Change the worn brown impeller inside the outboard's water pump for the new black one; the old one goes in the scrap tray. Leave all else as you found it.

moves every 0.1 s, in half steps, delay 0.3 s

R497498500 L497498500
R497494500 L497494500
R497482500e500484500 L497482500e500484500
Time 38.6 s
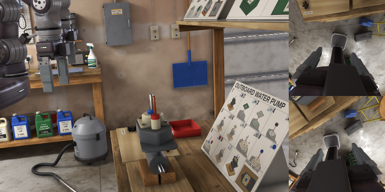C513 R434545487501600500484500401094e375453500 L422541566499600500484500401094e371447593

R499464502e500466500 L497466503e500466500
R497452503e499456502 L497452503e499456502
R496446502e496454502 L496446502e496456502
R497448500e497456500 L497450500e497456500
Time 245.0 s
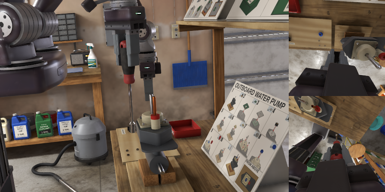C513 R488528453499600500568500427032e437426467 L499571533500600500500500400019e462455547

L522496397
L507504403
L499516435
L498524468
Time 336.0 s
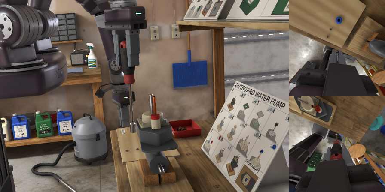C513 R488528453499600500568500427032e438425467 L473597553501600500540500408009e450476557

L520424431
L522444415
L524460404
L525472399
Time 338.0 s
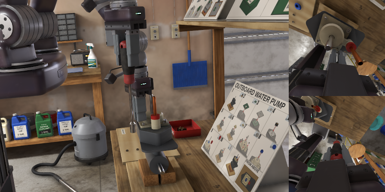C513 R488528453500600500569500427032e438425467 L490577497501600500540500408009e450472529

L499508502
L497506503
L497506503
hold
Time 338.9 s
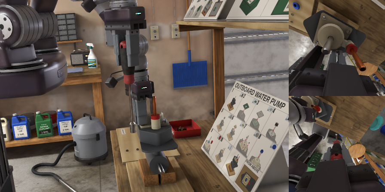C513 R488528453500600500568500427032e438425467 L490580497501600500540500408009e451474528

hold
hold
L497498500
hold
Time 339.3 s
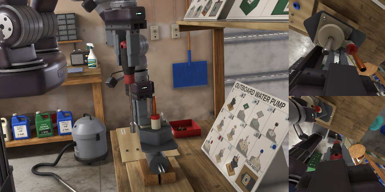C513 R488528453499600500569500427032e438425467 L490580497500600500540500408019e451474528

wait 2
L496476502
L492456507e486472511
L485452529e480464525
L479464555
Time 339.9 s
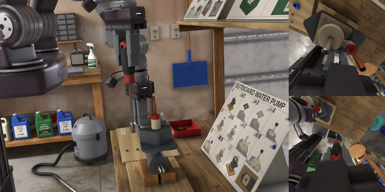C513 R488528453499600500568500427032e438425467 L490580497500600500540500408019e451474528

L476478581
L475492601
L481500609502500501500
L486504610
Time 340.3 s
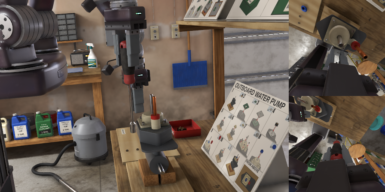C513 R488528453499600500569500427032e438425467 L487571504501600500540499408019e447467533

L490508611
L491510609
L493518607
L494528606
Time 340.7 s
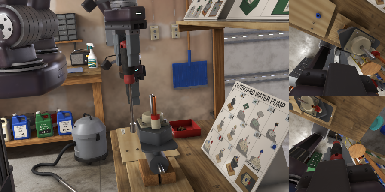C513 R488528453499600500568500427032e438425467 L484572526501600499540499408019e444461545

L493546600
Re500498500 L496562587e523544539
L498578573
L499590558
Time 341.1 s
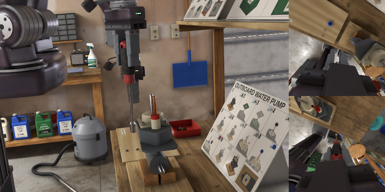C513 R488528453500600500568500427032e438425467 L483576548500600499540499408019e445460555

L499598546
L500600538
L501600534
L500596531
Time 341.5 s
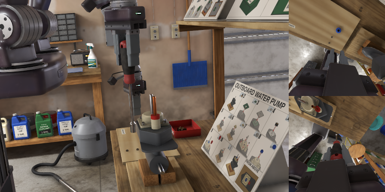C513 R488528453500600500568500427032e438425467 L483594562499600499540499408019e452472563

L498580522
L496564512
L498542506
L499524502
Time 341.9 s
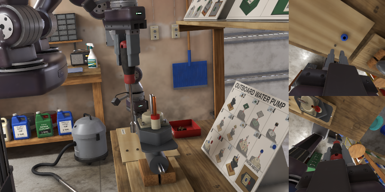C513 R488528453500600500569500427032e438425467 L484614568499600499540500408019e459490567

L499510502
hold
L497500500
hold
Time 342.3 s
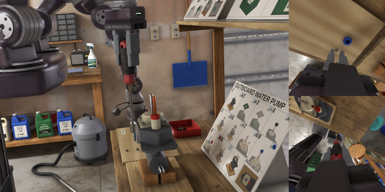C513 R488528453500600500568500427032e438425467 L484622569500600500540500408019e461499568

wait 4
L498498499
hold
hold
hold
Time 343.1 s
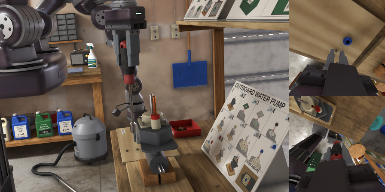C513 R488528453500600500568500427032e438425467 L484623569500600500540500408019e461499568

L497514503
L497526503
L499528502
L500524500
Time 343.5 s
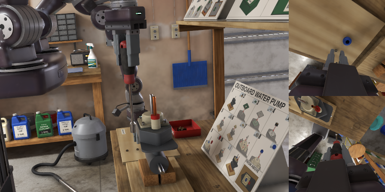C513 R488528453500600500568500427032e438425467 L484623569500600500540500408019e461499568

L497518500
L497512500
hold
hold
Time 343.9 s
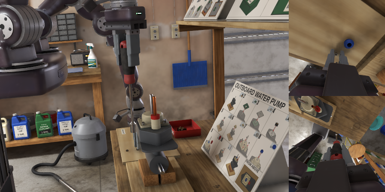C513 R488528453500600500568500427032e438425467 L484629569500600500540500408019e462505568

hold
L497500500500500500481
hold
hold
L499498502
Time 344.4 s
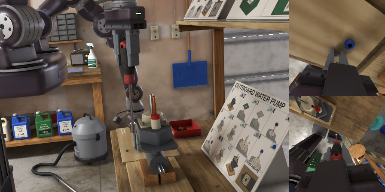C513 R488528453500600500568500427032e438425467 L484630569500600500540500408019e462506568

hold
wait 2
L497476500
L498450499
L502426494
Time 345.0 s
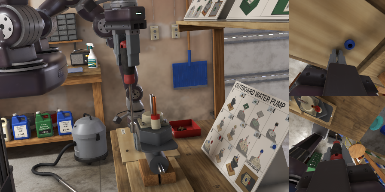C513 R488528453500600500568500427032e438425467 L484630569500600500540500408009e462507568

L506410487
Re500500500 L511402480e479418485
L515400476
L516398474
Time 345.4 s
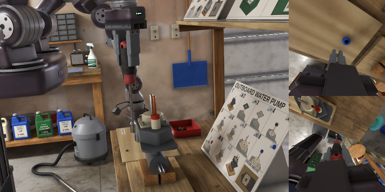C513 R488528453499600500568500427032e438425467 L484619568501600500540500408009e461498568

L517398473
L521402468
L523406459
L526416446
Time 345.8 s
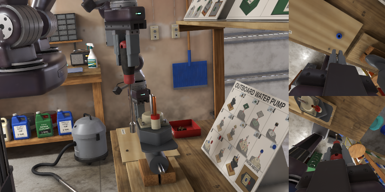C513 R488528453499600500568500427032e438425467 L488598563501600500540500408009e456480565

L529428433
L534444420
L536458411
L537472404
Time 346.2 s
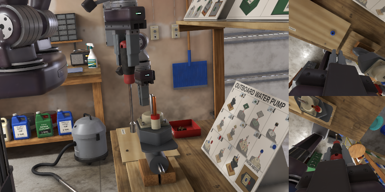C513 R488528453499600500568500427032e438425467 L493579554500600500540500408009e452467560

L537482404
L535488402
L533492408
L523512434
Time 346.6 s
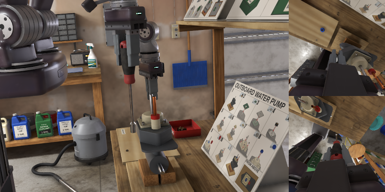C513 R488528453500600500568500427032e438425467 L501572535500600501540501408009e453465551

L512530463
L503534487
L500526500
L497512503
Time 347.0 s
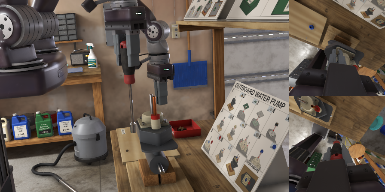C513 R488528453500600500569500427032e438425467 L507573518499600501540501408009e458471541

hold
L497498500
hold
hold
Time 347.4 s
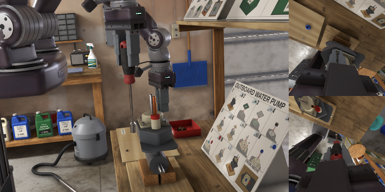C513 R488528453500600500569500427032e438425467 L508577518500600500540500408009e459475540

L497502503
L496506502
L496508502
L496508502
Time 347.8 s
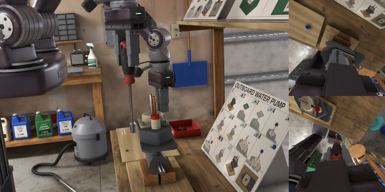C513 R488528453500600500568500427032e438425467 L508577517500600500540500408009e459475540

L497508503
L499506502
L499502502
hold
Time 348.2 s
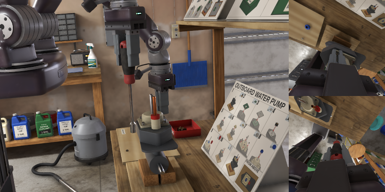C513 R488528453500600500569500427032e438425467 L508579517500600500540500408009e460477540

hold
L499500502500500500510
L499498502
hold
hold
